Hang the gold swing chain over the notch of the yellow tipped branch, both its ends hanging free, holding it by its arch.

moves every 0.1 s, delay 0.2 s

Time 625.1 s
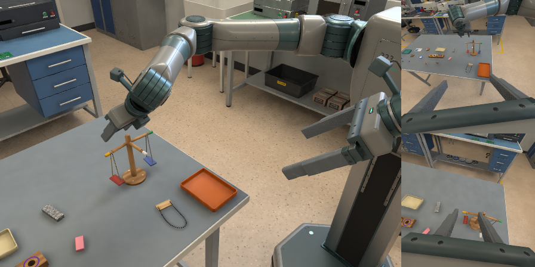C536 R439634435447574542562500578060e497581490 L548603374436568535546498589128e639613308

hold
hold
hold
hold
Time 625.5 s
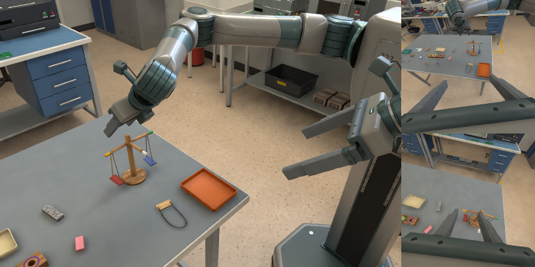C536 R442629433448574542562500578060e498576488 L548603374436568535546498589128e639613308

hold
hold
hold
hold
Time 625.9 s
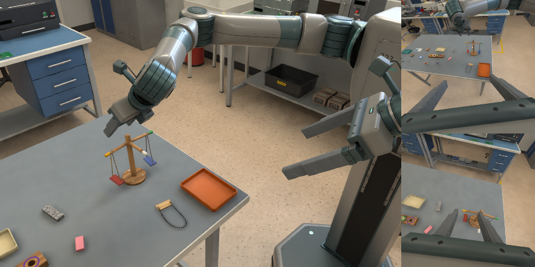C536 R442629433448574542562500578060e498576488 L548603374436568535546498589128e639613308

hold
hold
hold
hold
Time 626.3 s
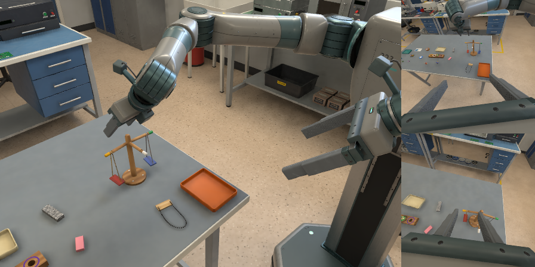C536 R442629433448574542562500578060e498576488 L548603374436568535546498589128e639613308

done
